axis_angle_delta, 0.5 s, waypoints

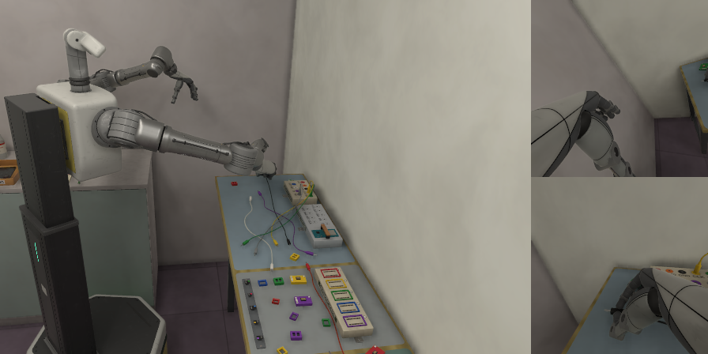R 798 -174 37, 36 50 -79, 81 -58 0, 0, tips 18 40 122, 20 60 124, 7 48 68, -11 46 60. L 637 224 334, 0 0 -100, -100 0 0, 104, tips 9 10 133, 25 -112 135, 7 -113 135, -11 -113 131. Base. Camera -545 -1464 901, 65 63 -42, 71 -70 5

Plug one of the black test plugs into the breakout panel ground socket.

right position: 0.8 -3.3 5.8; rotation: -0.93 0.27 0.25 17.0; thumb: 0.1 1.2 -0.4; index: 0.1 -1.2 -0.7; middle: 0.0 0.0 0.0; ring: 0.0 0.0 0.0
left position: 0.0 0.0 0.0
base: 0.0 0.0 0.0
